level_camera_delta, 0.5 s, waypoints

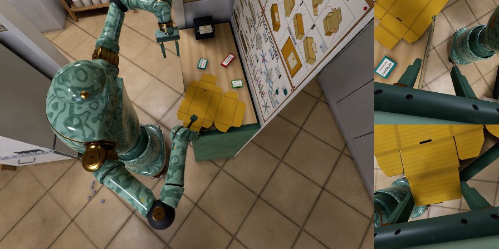R -51 880 285, 11 92 37, 94 2 -33, 88. L -134 728 660, 6 91 -42, -99 1 -11, 59. Base. Camera 911, -7 93 35, 100 7 0

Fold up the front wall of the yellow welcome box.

R564515457501460500490 L500500500 B500500500
